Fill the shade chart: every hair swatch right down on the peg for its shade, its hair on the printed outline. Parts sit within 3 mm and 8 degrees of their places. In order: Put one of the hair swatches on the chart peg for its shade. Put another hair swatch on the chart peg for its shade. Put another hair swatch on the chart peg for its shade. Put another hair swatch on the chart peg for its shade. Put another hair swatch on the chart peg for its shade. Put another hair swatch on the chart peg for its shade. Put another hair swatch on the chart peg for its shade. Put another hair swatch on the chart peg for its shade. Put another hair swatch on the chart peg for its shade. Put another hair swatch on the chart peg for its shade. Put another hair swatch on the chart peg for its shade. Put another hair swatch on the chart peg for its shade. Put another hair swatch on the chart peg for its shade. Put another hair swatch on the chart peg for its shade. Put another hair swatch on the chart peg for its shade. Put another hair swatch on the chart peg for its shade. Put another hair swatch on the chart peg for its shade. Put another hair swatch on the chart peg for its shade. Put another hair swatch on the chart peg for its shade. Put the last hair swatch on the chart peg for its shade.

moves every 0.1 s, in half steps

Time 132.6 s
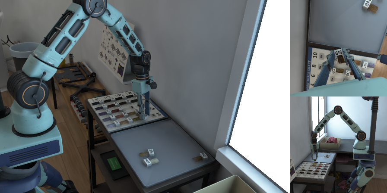C529 R508673526512599492447499415031e455540489

R501502625503406499500
R501502625503406499500
R499506609500416500500e523538524
R499506593501426498500e521538522
R500506573503444499500e518532516
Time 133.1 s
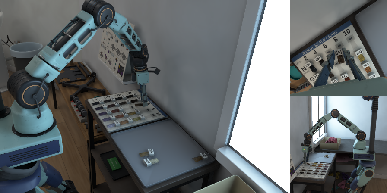C529 R507674557514599503526499403031e461550495

R501508552503460499500
R500508531502476501500
R500508516502488501500
R500504507500494500500
R501502503
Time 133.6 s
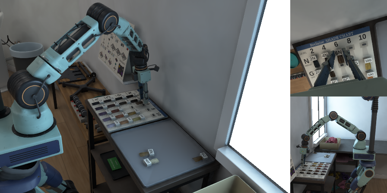C529 R506675566512599507547500412031e464555497

hold
hold
hold
R496510502
R492518505
R495520504
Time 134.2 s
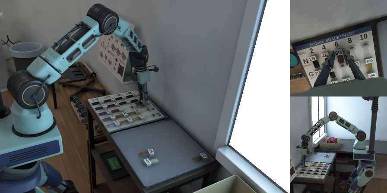C529 R506678566512599506547500412031e464556498

R499514502
R500512500
R500514500
hold
hold
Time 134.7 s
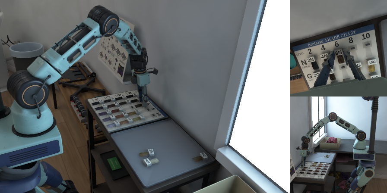C529 R505680566513599507547500412031e464558499

R500504500500500500511
hold
hold
hold
R500496500
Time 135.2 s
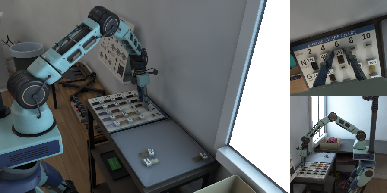C529 R505681566513599507547500412043e464558499

R500480500
R499466497500502500500
R500470484500512500500
R501484468500526500500
R502496443499544502500
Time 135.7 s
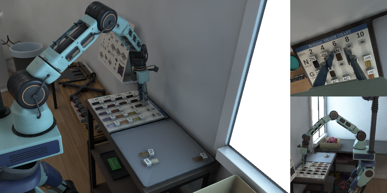C529 R506675563513599505538500408043e462553497

R503496422499562502500
R504498402501576503500
R502500389501586503500
R504500383499592502500
R503500384499592502500
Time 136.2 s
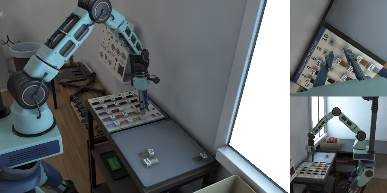C529 R507675536512599497467501405043e458544490

R503502384501592503500
R504502385501592503500e492482479
R504500385501590503500e495484478
R503500384501592503500
R504500383501592503500
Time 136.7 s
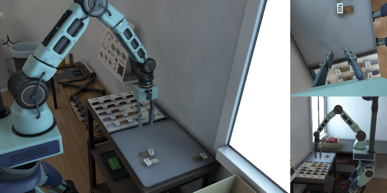C529 R509675505504600491407501464043e456538483

R503502384501592503500
R503500387502590501500
R504500385500590500500
R504502383500592500500
R504504390500588500500
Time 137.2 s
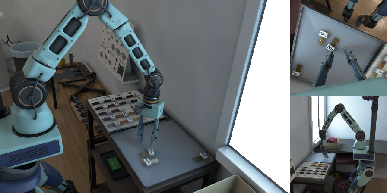C529 R511675473496600493413500549043e459536473

R504506402500578500500
R503508418500566500500e517508480
R500510442500548500500e515508488
R501510463500530500500e511506493
R502506482498514499500
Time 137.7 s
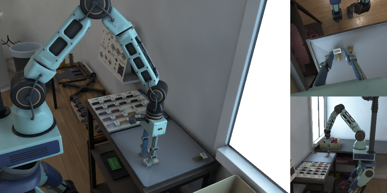C529 R512677454493600497451499587043e464538467

R501502494
hold
hold
hold
R499510502500498500500
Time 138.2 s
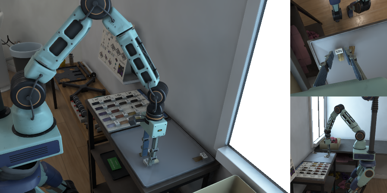C529 R512677453494600496452500588043e464538467

R501518503
R502522501
R500518500500500500460
R500512500501500498460
R500504500501500498460
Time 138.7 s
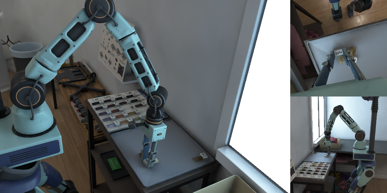C529 R512682453494600497452500588032e467540467

R500502500
hold
hold
R500482500
R499464502499498502500
R500462512499488502500
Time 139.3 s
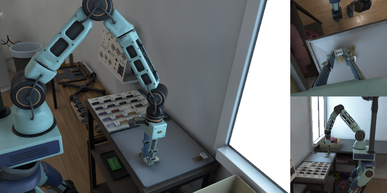C529 R512678453494600497451500587031e464538467

R503472525500474500500
R506482544500456500500
R507486558500440500500
R508492575500424500500
R510498583500414500500
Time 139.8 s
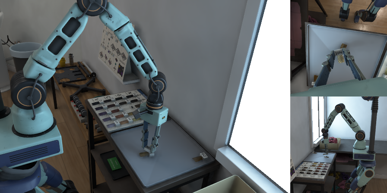C529 R513673466496600494417500556031e460535470

R510500588500410500500
R510500588501410498500
R511500586501412498500
R511500586503412499500
R509500585502412501500e503510518
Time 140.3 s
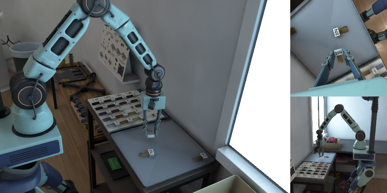C529 R515673490502600493403500475031e460537474

R508500587500412500500e505512519
R510500588501412498500e511512513
R511498586501412498500e514514508
R510498588500412500500e518518509
R509500585500412500500e521522508
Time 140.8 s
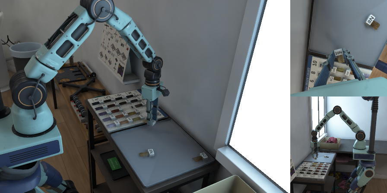C529 R517673514506600496454500411031e463541479

R511502586503412499500e524526507
R510504583503414499500
R509504578500420500500
R508506568500432500500
R505508553503448499500
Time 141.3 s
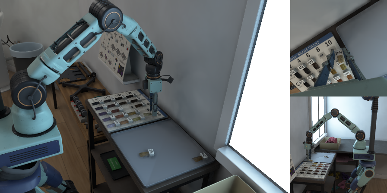C529 R519674536507600501529499404031e470549482

R503508537503462499500
R502508520500478500500
R500508512500488500500
hold
hold
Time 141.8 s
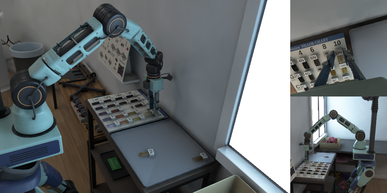C529 R519676542506600503548500412031e472553483

hold
R503500499500500500500
hold
R500500500
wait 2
R500506500
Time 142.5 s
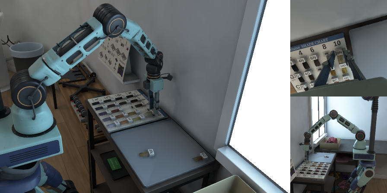C529 R519676542506600504548500412031e472553483

R499514497
R499516497
R500514500
R502512501
R500512500
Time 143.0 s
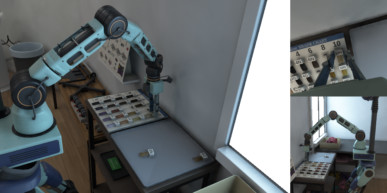C529 R519680541506600503548500412031e473555483

R500508500
hold
hold
R500504500500500500511
hold
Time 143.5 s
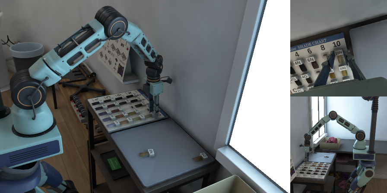C529 R519680541507600503548500412036e473555484

hold
hold
R497488501
R499472502
R503466495500508500495
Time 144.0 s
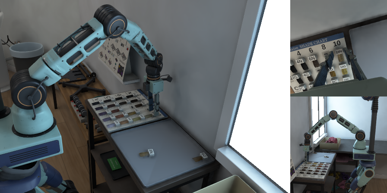C529 R519677541507600503547500412042e473554483

R510478483499520502500
R518492467500536504500
R529496452500554504500
R540496438499574506500
R545498429500586507500
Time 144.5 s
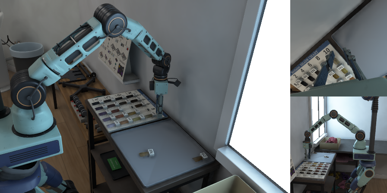C529 R527675530503600500499500400038e473553480

R550502423502592508500
R551500421502594508500
R550500423505594508500
R547500423506592506500e515508476
R551500421506592506500e515508476
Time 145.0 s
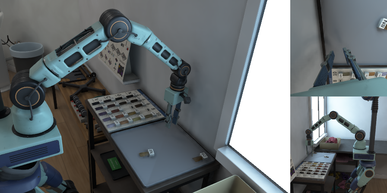C529 R541675508497600504422500438037e478555473

R550500423507592504500
R551502421506594501500
R549502420506596501500
R550500425507594500500
R552500422508594498500
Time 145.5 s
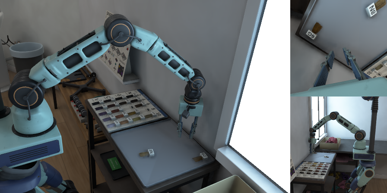C529 R556675488503599512402500522038e481557466

R552500422509594496500
R552502422508594495500
R547504428505586496500
R542508434503578495500
R533510450501560494500
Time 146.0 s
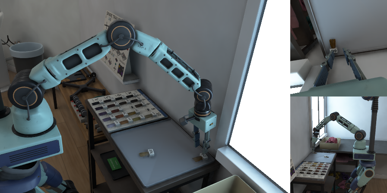C529 R569676468516598511448499585038e484559462

R520512468500538496500
R510508483499522497500
R504504493
hold
hold
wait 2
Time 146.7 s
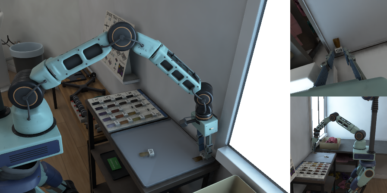C529 R571677465519598508460500592038e484560463

R501508503
R501516503500498500500
R501524503
R502522501500500500463
R500516500
